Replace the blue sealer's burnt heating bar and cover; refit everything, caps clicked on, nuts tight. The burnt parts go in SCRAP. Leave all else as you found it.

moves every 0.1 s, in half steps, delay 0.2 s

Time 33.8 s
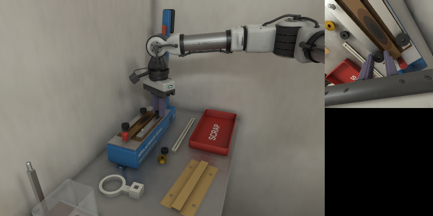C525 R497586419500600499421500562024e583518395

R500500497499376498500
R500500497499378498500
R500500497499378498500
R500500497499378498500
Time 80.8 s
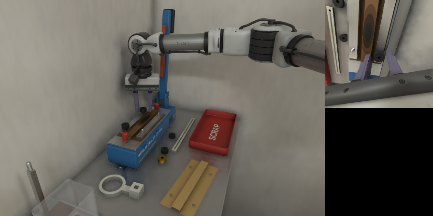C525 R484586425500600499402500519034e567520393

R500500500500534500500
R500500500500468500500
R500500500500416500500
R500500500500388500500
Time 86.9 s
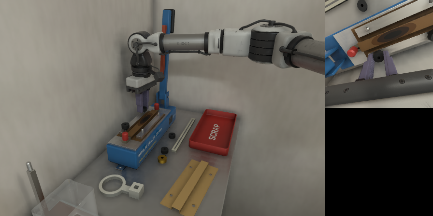C525 R483585425500600499448499415022e567521393

R504476499500506500500
R507460493500536500500
R509454481499572498500
R508466463499598498500
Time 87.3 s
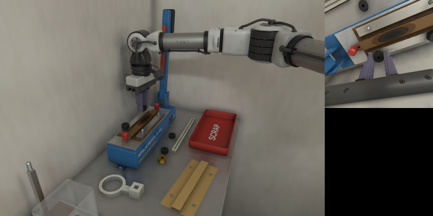C525 R483582425500600499446500416022e568518393

R508486450500610500500
R512500442500616500500
R514506441498620501500
R512510442498620501500
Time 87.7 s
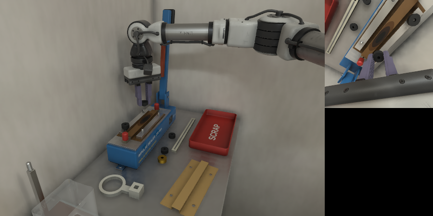C525 R485577417501600500405500469022e572514393

R511512440500618500500e524496503
R511512440500618500500e521498502
R511510440500620500500
R512510442498620501500
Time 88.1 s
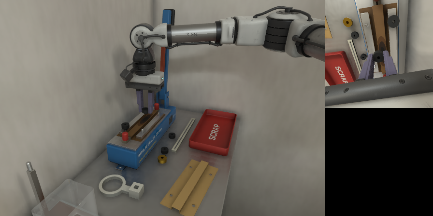C525 R488578405500600499413501549022e577513394

R512510442498618501500
R512510442500618500500
R511510440500620500500
R512514442500620500500
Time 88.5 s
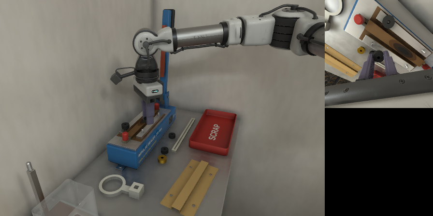C525 R490580393500600499476501597022e580511394

R512516445500618500500
R510526449500618500500
R508534453498620501500
R507546465498620501500
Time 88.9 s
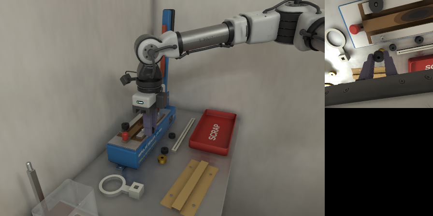C525 R492583382500600500555500583022e580508394

R505552477500618500500
R502558489500618500500e487522502
R501558494500614500500
R500556500500588500500
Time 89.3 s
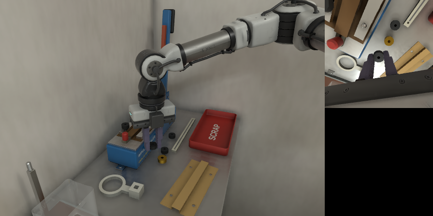C525 R493593375500600499599500516022e578509394

R500552500500556500500
R500540500500526500500
R500528500
R501514502500502500500
